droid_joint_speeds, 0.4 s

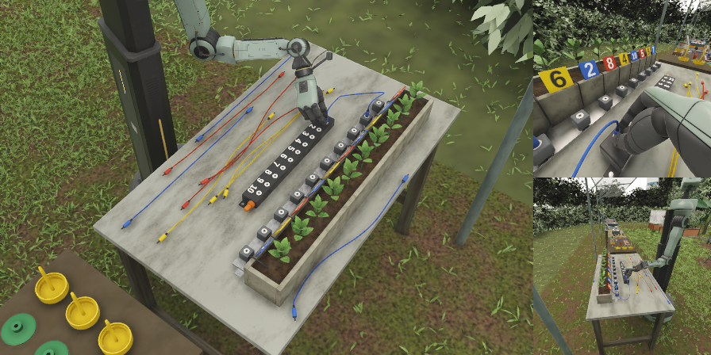R joints 45 5 97 -40 -79 105, 364 -473 858, 32 -38 -87, -77 -64 -1, 1, tips 20 41 149, 21 70 151, 8 53 86, -13 49 76. Torso joints 702. Base. Camera -613 -1542 2270, 36 52 -77, 83 -56 0

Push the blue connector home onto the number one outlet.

[-0.01, -0.02, 0.10, 0.01, -0.07, -0.05, 0.97, 0.000, -0.007, 0.000, 0.000, 0.010, 0.000, 0.000, 0.000, 0.003, 0.000, 0.000, 0.000, 0.000, 0.000, 0.000, 0.000]
